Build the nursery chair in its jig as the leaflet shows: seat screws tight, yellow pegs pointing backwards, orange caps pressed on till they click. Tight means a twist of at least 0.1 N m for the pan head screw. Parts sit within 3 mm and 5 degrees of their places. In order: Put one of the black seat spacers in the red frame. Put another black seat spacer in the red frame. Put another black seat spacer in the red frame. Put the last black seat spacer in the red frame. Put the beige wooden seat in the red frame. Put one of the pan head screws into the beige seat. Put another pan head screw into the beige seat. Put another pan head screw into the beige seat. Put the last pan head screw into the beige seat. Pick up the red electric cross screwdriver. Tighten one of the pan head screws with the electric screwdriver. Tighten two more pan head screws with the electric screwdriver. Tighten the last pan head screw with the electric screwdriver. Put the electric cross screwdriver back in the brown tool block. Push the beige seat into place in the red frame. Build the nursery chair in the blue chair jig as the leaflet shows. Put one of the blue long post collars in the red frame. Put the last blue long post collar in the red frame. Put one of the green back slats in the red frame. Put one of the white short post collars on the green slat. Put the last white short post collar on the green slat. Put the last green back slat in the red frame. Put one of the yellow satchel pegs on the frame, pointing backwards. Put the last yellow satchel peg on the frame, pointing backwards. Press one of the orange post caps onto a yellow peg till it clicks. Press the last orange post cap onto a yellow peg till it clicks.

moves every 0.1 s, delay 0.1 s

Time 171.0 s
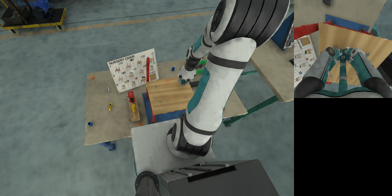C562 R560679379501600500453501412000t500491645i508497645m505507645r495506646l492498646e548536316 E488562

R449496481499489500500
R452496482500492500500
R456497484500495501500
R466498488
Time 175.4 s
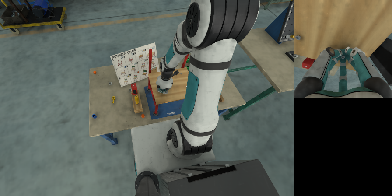C562 R528686367500600500469500405000t500491645i508497645m505507645r496506646l492498645e535536316 E488562

hold
Rt500504498i495501497m496496497r504496497l506501497
Rt500501499i498500499m499499499r501499499l502500499
Rt500499500i501500500m500501500r500501500l499500500
Rm501501500
Rt500499500i501500500r499501500l499500500
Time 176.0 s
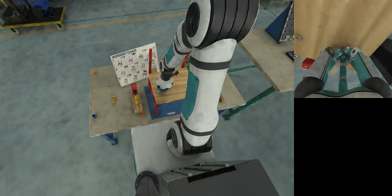C562 R528686367500600500469500405002t500490646i509497646m505507646r495507646l491497646e535536316 E488562

Rm501501500l499500500
Rt500497500i503499500m502502500r498502500l497499500
hold
Rm501502500r498503500l497499500
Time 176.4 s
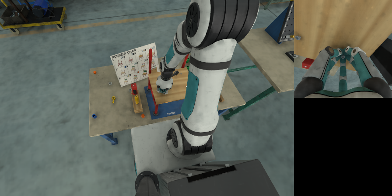C562 R528686367500600500469500405006t500489646i510497646m506509646r494508646l490497646e535536316 E488562

Rt500498500i502499500m501502500
Rt500498501i502499501m501502501l498499501
Rr499501501
hold
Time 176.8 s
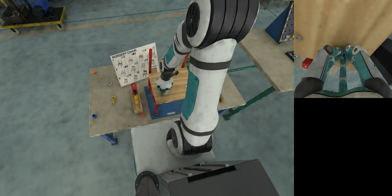C562 R528686367500600500469500405012t500486646i513496646m508511646r492511646l487496646e535536316 E488562

hold
hold
Rt500502500i498501500m499498500l502501500
Rt500505500i495502500m497496500l505501500
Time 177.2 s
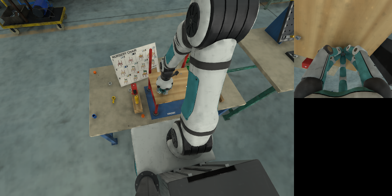C562 R528686367500600500469500405014t500485647i514495647m508512647r491512647l486496647e535536316 E488562

Rt500505500m497496500
Rt500505500i495502500m497495500
Rt500506499i493502500m500499499l501500499
Rt500507499i492502501
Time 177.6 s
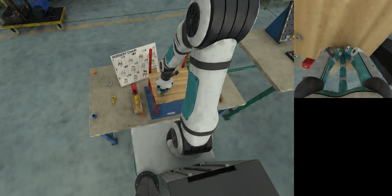C562 R528686367500600500469500405010t500489647i511497648m507510648r491512647l488496648e535536316 E488562

Rt500503498i492502499m497495497r502497498l505501497
Rt500505496i492502493m494490495r505493496l511503495
R500501499t500507495i490503491m492488494r507491494l513503494
Rt500506496i492503492m494490494r505494496l510503495
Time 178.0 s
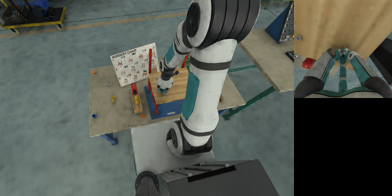C562 R528686367500600500469500405006t500491647i508497650m506510647r492511646l489497647e535536315 E488562

R501501500m495491495r503495498l510503495
R500502500r502496498
hold
R500502499
Rr503496497
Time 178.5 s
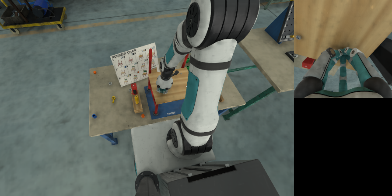C562 R528686367500600500469500405004t500492646i509497647m506508647r494509645l490497647e535536316 E488562

R500502498
hold
R501501498
R502501498
R502502499
hold
R502502500t500499500i495502501m499498499r500500501l502500499
R501502500i493502502r501498502
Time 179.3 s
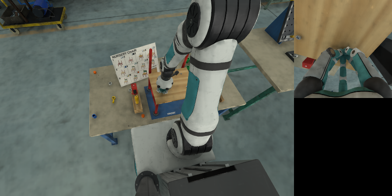C562 R528686367500600500469500405004t500491646i510497647m506508648r494509645l489497647e535536315 E488562

Rm499498499
R500502499t500499500i497501499m501500499r499500501l500500499
Rt500496499i506498495m503503499r496504500l497500499
Ri507498494r495505500
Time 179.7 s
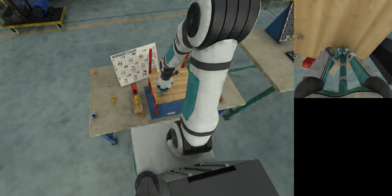C562 R528685367500600500469500405006t500488647i510497651m506510648r494508646l488495648e535535315 E488562

Ri508498494r495505500
Ri504499499r497504501
Ri501500501r500501500
hold
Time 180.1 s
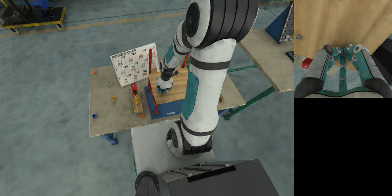C562 R528686367500600500469500405015t500485646i516495646m508512647r490514646l486496647e535536316 E488562

Ri498500501r502499501
Rr501499500
Ri499500500
hold
Rt500498501i502500500m502502500r499501500l498499500
Rt500494500i506498500m504505500r497504500l494498500
Rr496505500
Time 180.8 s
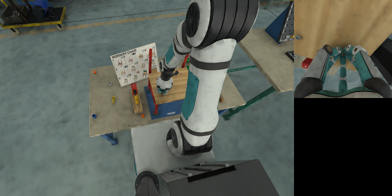C562 R528686367500600500469500405016t500484647i515495647m509513647r491513646l485495647e535536316 E488562

Rt500496500r497504500
Rl498499500
Ri501500500
R501498499
R501492499
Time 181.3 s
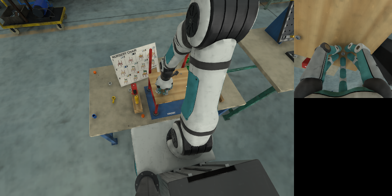C562 R528686367500600500469500405026t500479647i520493647m512517647r488517646l480494647e535536316 E488562

R500486499t500498500i502500500m501501500r499501500l498499500
R494485501
R486487503m501501500r499501500
R472488507500498500500t500496500i504498500m503504500r497504500l496499500
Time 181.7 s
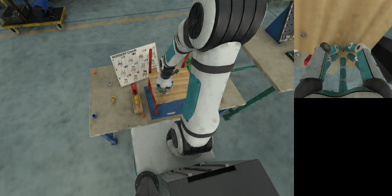C562 R527682367500600500469500405028t500477647i521493647m513518647r487518646l479493647e535534312 E488562

R461489509500494500500t500498500i502499500m501502500r499502500l498500500
R453492512500490501500t500496500i504498500m503504500r497504500l496499500
R451496514500487501500t500499500i501499500m501501500r499501500l498499500
R453503515500485501500t500496500i504499500m503504500r497504500l496498500
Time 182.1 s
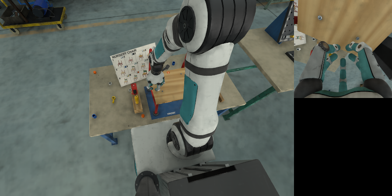C562 R511677372500600500477500403035t500474647i524492647m515520647r485521646l476492647e529534312 E488562

R456511516500484501500t500499500i502500500m501501500r499501500l498499500
R460519518500484501500t500496500i505499500m503504500r497504500l496499500
R462524520500484501500t500499500i502499500m501501500r499501500l498500500
R464527520500485501500t500495500i504498500m503504500r497504500l496499500
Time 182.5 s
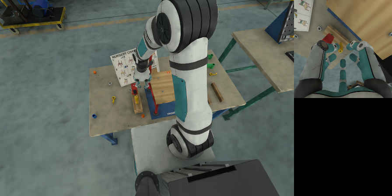C562 R491682379500600500500500400041t500471647i527491647m517523647r483523646l473491647e519541320 E488562

R468526517501487501500t500493500i506498500m504506500r496505500l493498500
R478520512501492501500t500490500i509497500m506508500r494508500l491497500
R487514508501496501500t500490500i510497500m506509500r494509500l490496500
R495506503
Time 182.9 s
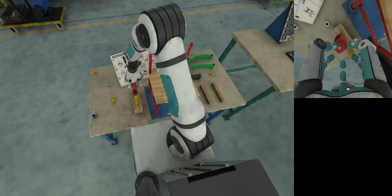C562 R477693386500600500519500402055t500464647i533489647m521529647r479528646l466489647e510551330 E488562

R500501500
R501499499500500500500r499501500
Rl499500500
hold
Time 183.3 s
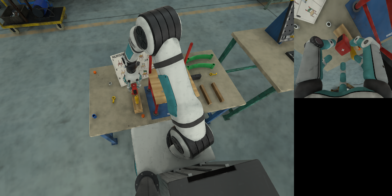C562 R476695387500600500520500402070t500457647i540487647m525535647r475535646l460486647e508553331 E488562

hold
hold
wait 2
R502506500
R502514500m500499500
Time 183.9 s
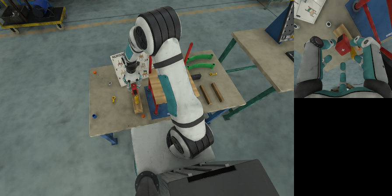C562 R476695388500600500520500402070t500457647i541487647m525535647r475535646l459487647e508553331 E488562

R501526499
R501534500t500501500i499500500l501500500
R501538499
R502536499t500502500i498501500m499499500r501499500l502501500
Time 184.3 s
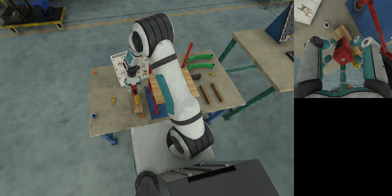C562 R476708388500600500520500402069t500458647i540487647m525534647r475535646l459487647e506560336 E488562

R501530499t500502499i497501499m498497499r502498499l503501499
R502523499t500506498i492503498m494493498r505493498l508503498
R501518499t500502500i498501500m498498500r501498500l502501500
R501514500t500502500i498501500m498498500r501498500l502501500
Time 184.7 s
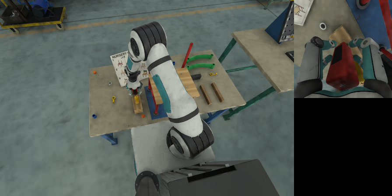C562 R476720387500600500520500402060t500462646i535488646m522530646r478531645l464488645e502569342 E488562

R501508499t500506499i492502498m495493498r505494498l508503498
Rt500499501i502499501m501501501r500501501l499500501
Rt500498501i503499501m502503501
Rt500499501i502500502m502502501r498502502l498499502
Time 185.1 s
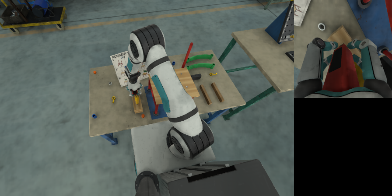C562 R476724387500600500520500402055t500464646i533489646m520528646r479529645l467489646e502572343 E488562

Rt500505500i496501500r502497500l504501500
Rt500505500r503496500
Rt500505500i495502500r503496500l505502500
Rt500505500i496502500r502496500l505501500
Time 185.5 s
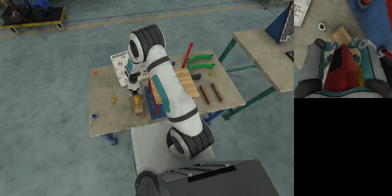C562 R476723387500600500520500402054t500467647i532489646m522530647r480528646l468490646e502572343 E488562

Rt500505500i496502500r499500500l504501500
Rt500505500i495501500r499500500l505502500
Rt500505500i495501500l505502500
Rt500504499i494502498m496495499r504494498l506502498
Rt500513494i481506490m487483492r514481491l519505490
